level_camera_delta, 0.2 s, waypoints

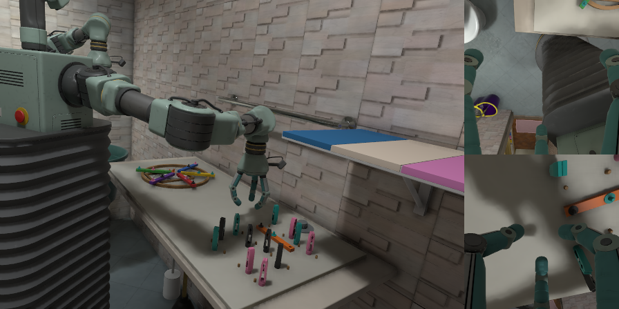R 88 358 866, 1 100 -1, -26 -1 -97, 49, tips 0 -33 147, 27 16 147, -28 16 147. L -509 113 1234, 0 100 0, 93 0 -36, 142, tips 0 82 147, 71 -41 147, -71 -41 147. Base. Camera 1279, 3 25 97, 99 -10 0

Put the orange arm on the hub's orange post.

R542498445499555499499t500500500i500500500m500500500 L500500500500500500500 B500500500
